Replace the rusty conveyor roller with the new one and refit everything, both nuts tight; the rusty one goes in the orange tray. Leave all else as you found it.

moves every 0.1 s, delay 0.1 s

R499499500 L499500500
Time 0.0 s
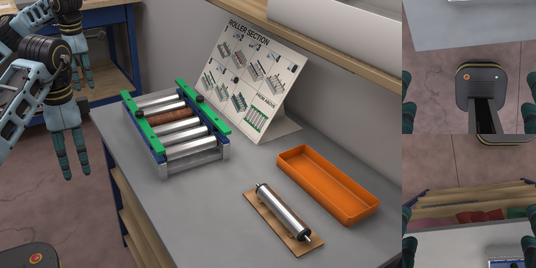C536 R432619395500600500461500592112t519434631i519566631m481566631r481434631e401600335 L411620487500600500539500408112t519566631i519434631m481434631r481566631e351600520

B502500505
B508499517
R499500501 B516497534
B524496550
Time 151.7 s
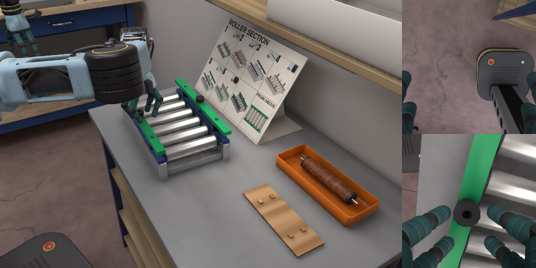C536 R459640465500600500566500575035t519474631i519526631m481525631r481476631e462570390 L348623538500600500571500429112t519566631i519434631m481434631r481566631e272577538

R501499511500421500500
R499499512500421500500e501499514
R496500511500421500500
R493500510500421500500
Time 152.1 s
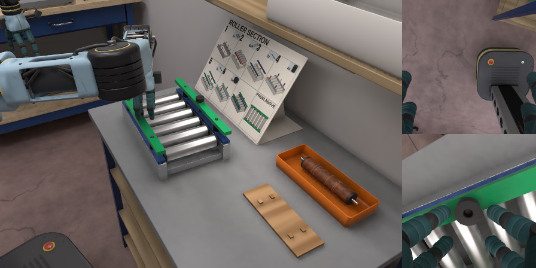C536 R460639469500600500483500599035t519474631i519526631m481525631r481475631e463571394 L348623538500600500571500429112t519566631i519434631m481434631r481566631e272577538

R491500508500421500500
R489499506500421500500e500500510
R488499504500420500500e500499508
R487500501500420500500e500499504
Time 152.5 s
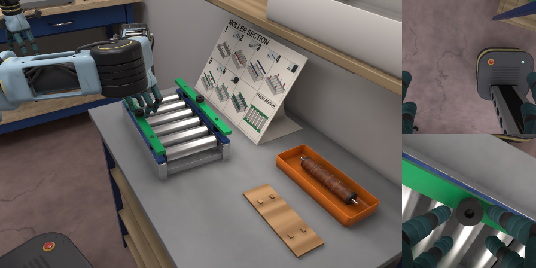C536 R458639472500600500413500549035t519474631i519526631m481525631r481475631e463571397 L348623538500600500571500429112t519566631i519434631m481434631r481566631e272577538

R487500499500421500500e500500502
R487500496500421500500
R488499493500421500500
R490499491500421500500
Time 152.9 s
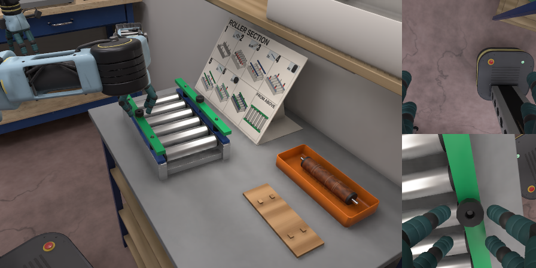C536 R454640473500600500407500463035t519474631i519526631m481525631r481475631e463571398 L348623538500600500571500429112t519566631i519434631m481434631r481566631e272577538

R493500489500425500500e500502492
R496500492500446500500
R497500494500469500500
hold
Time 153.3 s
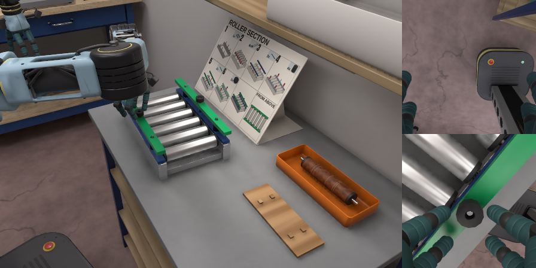C536 R451640470501600500465500406035t519474631i519526631m481525631r481475631e463572395 L348623538500600500571500429112t519566631i519434631m481434631r481566631e272577538

hold
R500499499
hold
hold
Rt500512500i500488500m500489500r500511500
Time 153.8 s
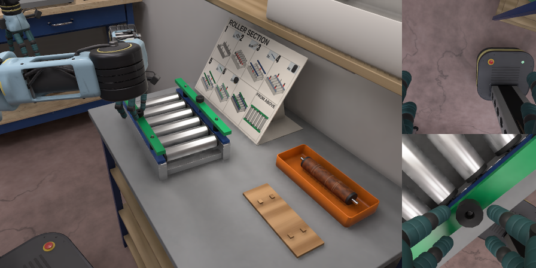C536 R451640470500600500475500403035t519474631i519526631m481525631r481475631e463572395 L348623538500600500571500429112t519566631i519434631m481434631r481566631e272577538

Rt500504499i500493499m500494499r500506499
Rt500504500i500496500m500496500r500504500
Rt500501500m500495500r500505500
R500500502500514500500t500500501
